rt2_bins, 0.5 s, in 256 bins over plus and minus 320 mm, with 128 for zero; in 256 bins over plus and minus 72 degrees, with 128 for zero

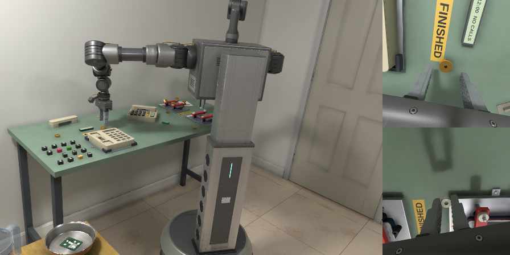R 580 -58 59, 0 0 -100, -74 -67 0, 17. L 290 602 54, 0 0 -100, 89 45 0, 46. Base. Camera -1465 615 692, 90 -27 -35, -25 -96 10

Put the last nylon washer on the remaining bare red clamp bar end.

0 82 113 136 128 129 126 229 128 128 128 128 128 128 149 128 128 128
